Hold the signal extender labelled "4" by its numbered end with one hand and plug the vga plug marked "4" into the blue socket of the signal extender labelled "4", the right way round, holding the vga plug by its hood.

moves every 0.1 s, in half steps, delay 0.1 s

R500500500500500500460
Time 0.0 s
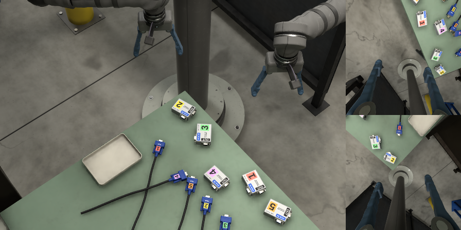C558 R469822508500600500400500497124e387763521 L560826472500600500400500497124e617779531

R503508486500506500460
R506522462498516498460
R511540432498528498500
R514552409496538498460
R517560395496544498460
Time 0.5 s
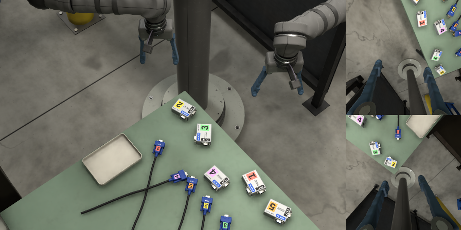C558 R470826501501600500400501508076e388765520 L560826472500600500400500497124e617779531

R519564387494548496471
R518566385494548496500
R518566385492548496500
R518566385492548496500
R520566385492548496500e551554474
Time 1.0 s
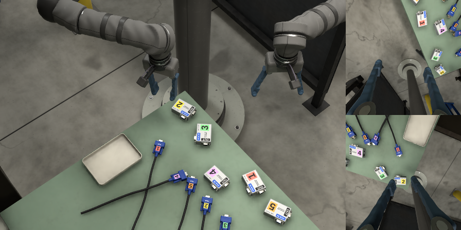C558 R474840477502600497409504541046e396774515 L560826472500600500400500497124e617779531

R520566385492550496500
R520566383492550496500
R520564385492550498500
R520564383492548498500
R520564385492548496500
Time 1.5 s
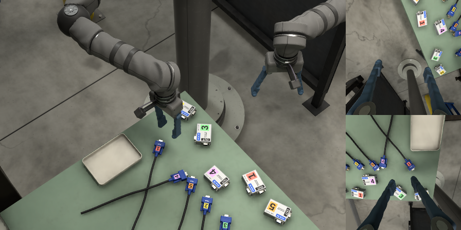C558 R478854453502600492430507571046e409784509 L560826472500600500400500497124e617779531

R518564385492548496500
R517560393492544496500
R514552407494538498500
R511536434494528498500
R506518464
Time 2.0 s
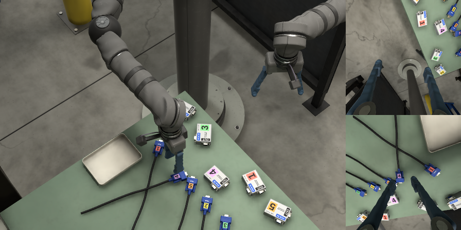C558 R482867430502599489456510589046e431792506 L561826472500600500400500497124e617779531

R503506484
hold
hold
hold
R500520500
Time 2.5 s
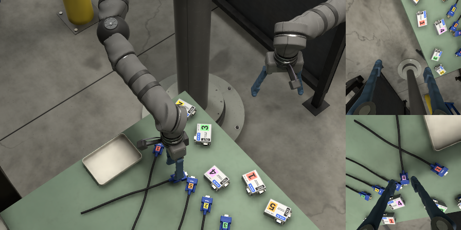C558 R482868427502599487460512591046e437794506 L560826472500600500400500497124e617779531

R500540498
R502556498
R500558498
R502552498
R500542498
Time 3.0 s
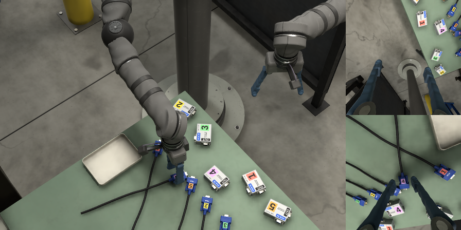C558 R482877427502599488460512591046e440798507 L560826472500600500400500497124e617779531

R498526502502498502500
R496514510506494504500
R491506520510488506500
R485504527512484507500
R484504531514482507500
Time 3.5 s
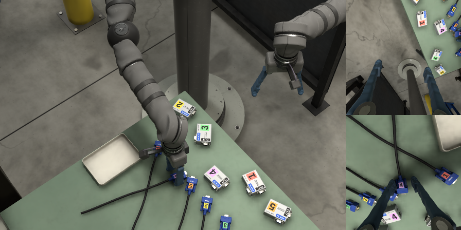C558 R481882429500600491456508589046e444801507 L561826472500600500400500497124e617779531

R485504529514484507500
R491502520510488504500
hold
hold
R500500500500500500460
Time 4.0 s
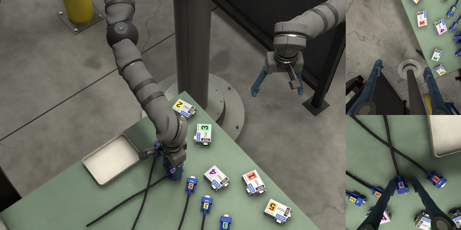C558 R479883433497600498448500585046e443800507 L560826472500600500400500497124e617779531

R500500500500500500460
R500500500500500500460
hold
hold
R500500500500500500467
hold
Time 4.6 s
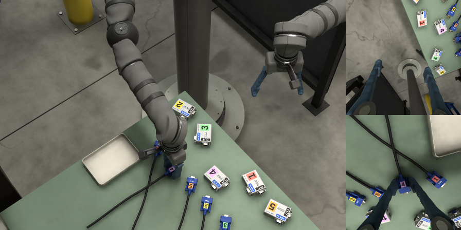C558 R479883433497600498448500585032e444800507 L560826472500600500400500497124e617779531

hold
R500500500500500500510
R500500500500500500508
hold
hold
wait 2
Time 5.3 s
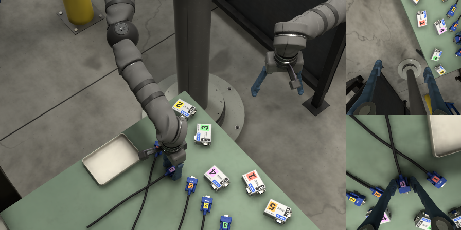C558 R479883433497600498448500585040e444800507 L560826472500600500400500497124e617779531

R498500498500496500500
R494500496500488500500
R494500496500484500460
hold
hold
hold
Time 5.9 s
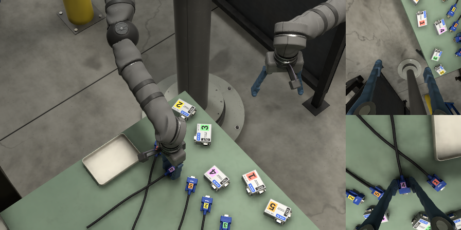C558 R478883433497600498442500581031e444800507 L560826472500600500400500497124e617779531

hold
hold
R500500500500500500510
R500500500500500500507
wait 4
R498500498
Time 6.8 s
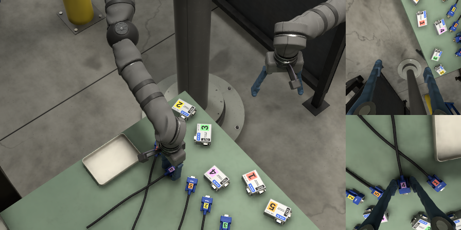C558 R478883433497600498441500581038e444800507 L560826472500600500400500497124e617779531

R498500498500498500500
R498500498500498500462
R498500498
R498500498500498500500
hold
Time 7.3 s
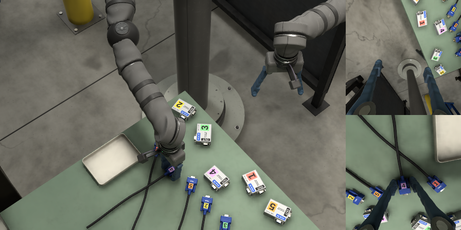C558 R478883432497600498441500580038e444800507 L560826472500600500400500497124e617779531

hold
hold
hold
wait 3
R500482500498500506500
R500462500492500510500
